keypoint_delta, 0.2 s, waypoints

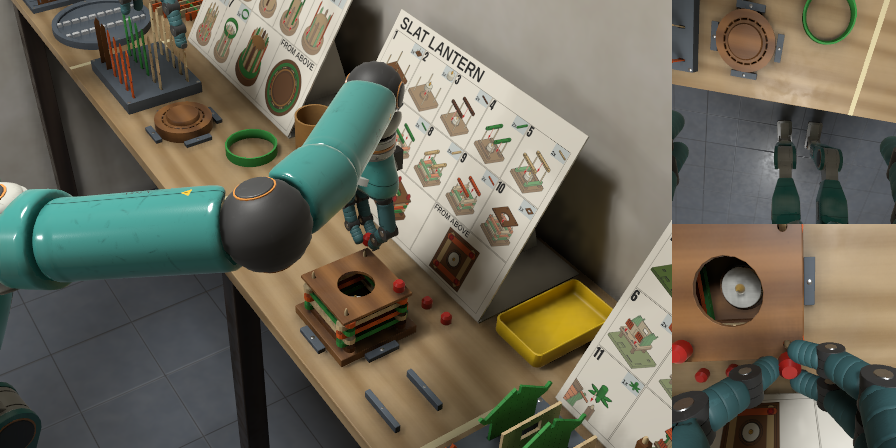R 46 842 987, 0 100 0, -54 0 84, 5, tips 0 -11 145, 12 11 146, -12 11 147. L -284 690 1327, 0 100 0, 63 0 -77, 126, tips 0 75 145, 12 -74 147, -12 -74 147. Base. Camera 953, 0 64 77, 100 0 0

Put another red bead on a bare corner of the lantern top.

R496508498498501503503501495t500505498i500496499m500494498 L500500500
